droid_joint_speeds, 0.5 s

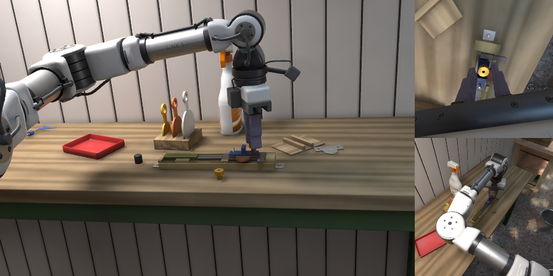R joints -66 92 81 99 -93 -98 157, 735 152 59, 0 0 -100, -17 -99 0, 25. Torso joints 527. Base. Camera 342 -650 401, 32 88 -35, 92 -37 -9

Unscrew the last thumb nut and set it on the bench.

[0.00, 0.00, -0.01, 0.00, 0.00, -0.01, 0.15, 0.90, -0.002, 0.000, 0.000, 0.000]
